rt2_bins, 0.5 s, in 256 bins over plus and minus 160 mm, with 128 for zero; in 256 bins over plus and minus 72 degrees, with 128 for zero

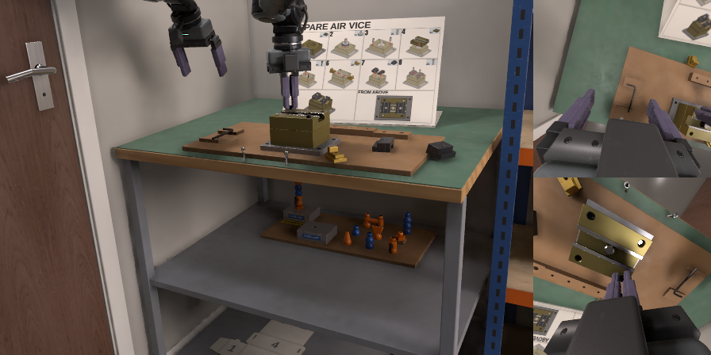R 275 41 106, -1 0 -100, -61 79 0, 8. L 257 270 182, 37 4 -93, 11 -99 0, 94. Base. Camera -798 -549 341, 80 50 -32, 51 -86 -6

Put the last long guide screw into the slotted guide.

0 128 128 128 128 128 133 192 128 128 128 128 128 128 0 128 128 128
